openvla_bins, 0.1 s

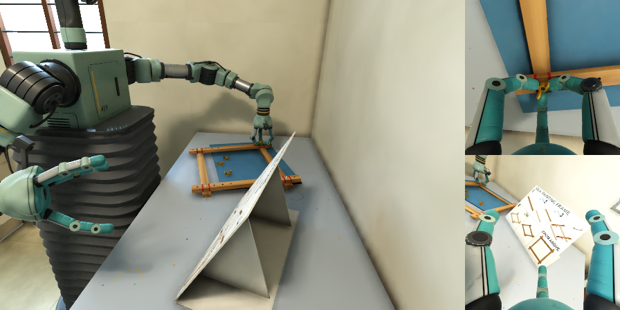R -249 58 493, 91 -9 41, 41 41 -81, 142, tips 0 -82 147, 71 41 147, -71 41 147. L 141 -54 1266, -1 92 40, -83 22 -51, 15, tips 0 16 132, 13 -8 133, -13 -8 132. Base. Camera 500, 1 -91 -41

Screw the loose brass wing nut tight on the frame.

128 128 128 128 128 128 255 128 128 128 128 128 128 128 128 128 128 128 128 128 128 128 30 128 130 127 129 126 128 126 127 128 128 128 128
